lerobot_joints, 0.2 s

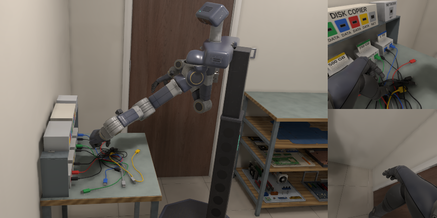R joints 27 5 -3 128 14 -98 -17, 390 -278 134, 0 0 -100, 100 0 0, 96, tips 15 -12 123, 21 106 124, 4 106 125, -13 107 122, -28 104 102. L joints 28 53 66 64 -3 -113 -65, 427 478 88, -2 -53 -85, -100 4 0, 11, tips 15 -29 124, 15 -65 125, 6 -43 74, -10 -40 66, -21 -39 59. Torso joints 661. Base. Camera -224 1760 834, 26 -90 -36, -95 -30 8
{"right_j1.pos": 26.9, "right_j2.pos": 5.2, "right_j3.pos": -3.4, "right_j4.pos": 128.2, "right_j5.pos": 14.4, "right_j6.pos": -98.2, "right_j7.pos": -16.7, "right_grip.pos": 100, "right_thumb_x.pos": 14.9, "right_thumb_y.pos": -12.0, "right_thumb_z.pos": 123.1, "right_index_x.pos": 21.1, "right_index_y.pos": 105.7, "right_index_z.pos": 124.2, "right_middle_x.pos": 4.0, "right_middle_y.pos": 106.3, "right_middle_z.pos": 125.3, "right_ring_x.pos": -12.5, "right_ring_y.pos": 106.7, "right_ring_z.pos": 121.6, "right_little_x.pos": -28.2, "right_little_y.pos": 104.4, "right_little_z.pos": 102.2, "left_j1.pos": 28.3, "left_j2.pos": 52.9, "left_j3.pos": 65.6, "left_j4.pos": 63.9, "left_j5.pos": -2.6, "left_j6.pos": -113.4, "left_j7.pos": -64.5, "left_grip.pos": 11, "left_thumb_x.pos": 15.3, "left_thumb_y.pos": -28.8, "left_thumb_z.pos": 124.2, "left_index_x.pos": 14.9, "left_index_y.pos": -65.2, "left_index_z.pos": 125.1, "left_middle_x.pos": 6.0, "left_middle_y.pos": -43.3, "left_middle_z.pos": 74.2, "left_ring_x.pos": -9.8, "left_ring_y.pos": -40.2, "left_ring_z.pos": 65.8, "left_little_x.pos": -21.3, "left_little_y.pos": -38.9, "left_little_z.pos": 59.4, "t1.pos": 660.7, "forward.pos": 0.0, "left.pos": 0.0, "turn_left.pos": 0.0}

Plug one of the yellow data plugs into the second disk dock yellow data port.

{"right_j1.pos": 26.9, "right_j2.pos": 5.2, "right_j3.pos": -3.4, "right_j4.pos": 128.2, "right_j5.pos": 14.4, "right_j6.pos": -98.2, "right_j7.pos": -16.8, "right_grip.pos": 100, "right_thumb_x.pos": 14.9, "right_thumb_y.pos": -12.0, "right_thumb_z.pos": 123.1, "right_index_x.pos": 21.1, "right_index_y.pos": 105.6, "right_index_z.pos": 124.3, "right_middle_x.pos": 3.9, "right_middle_y.pos": 106.3, "right_middle_z.pos": 125.3, "right_ring_x.pos": -12.6, "right_ring_y.pos": 106.7, "right_ring_z.pos": 121.6, "right_little_x.pos": -28.2, "right_little_y.pos": 104.3, "right_little_z.pos": 102.2, "left_j1.pos": 28.1, "left_j2.pos": 52.6, "left_j3.pos": 64.9, "left_j4.pos": 63.5, "left_j5.pos": -2.6, "left_j6.pos": -113.7, "left_j7.pos": -65.8, "left_grip.pos": 11, "left_thumb_x.pos": 15.3, "left_thumb_y.pos": -28.9, "left_thumb_z.pos": 124.2, "left_index_x.pos": 14.6, "left_index_y.pos": -65.1, "left_index_z.pos": 125.0, "left_middle_x.pos": 5.8, "left_middle_y.pos": -43.0, "left_middle_z.pos": 73.7, "left_ring_x.pos": -9.8, "left_ring_y.pos": -39.8, "left_ring_z.pos": 65.8, "left_little_x.pos": -21.1, "left_little_y.pos": -38.9, "left_little_z.pos": 59.4, "t1.pos": 660.7, "forward.pos": 0.1, "left.pos": 0.0, "turn_left.pos": 0.0}
